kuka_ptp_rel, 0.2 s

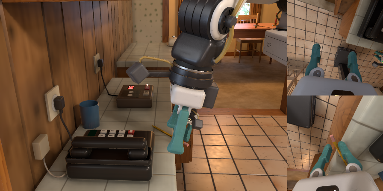R joints -15 75 21 83 -56 31 -54, 444 38 784, 8 -5 -100, 82 56 4, 17. L joints 19 40 -13 99 25 33 -48, 480 388 986, 21 0 -98, 0 -100 0, 72. Torso joints 749. Camera 498 788 1198, 8 -94 -34, -100 -8 -2

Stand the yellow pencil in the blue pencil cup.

R: PTP_REL {A1 -10.35, A2 -1.72, A3 -9.18, A4 2.17, A5 -4.73, A6 -3.11, A7 15.14}
L: PTP_REL {A1 -0.06, A2 -0.01, A3 -0.02, A4 0.00, A5 -0.02, A6 0.00, A7 0.06}
